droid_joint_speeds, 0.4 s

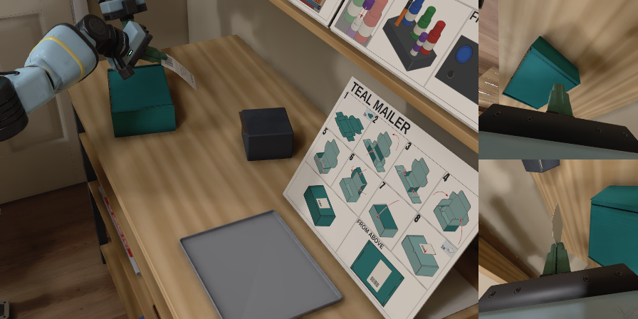R joints 138 34 -96 97 -120 46 -22, 692 -78 1014, 76 39 -52, -58 3 -82, 0. L joints 141 30 -98 76 -69 75 -16, 637 129 965, 16 -32 -94, 88 47 -1, 0. Torso joints 305. Base. Camera 598 -1407 1667, 17 79 -59, 98 -21 0

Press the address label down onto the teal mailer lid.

[-0.03, -0.17, 0.08, 0.46, -0.37, 0.36, 0.56, 1.00, -0.25, -0.54, 0.25, -1.19, 0.32, 0.58, -1.46, 1.00, 0.000, 0.000, 0.000, 0.000]
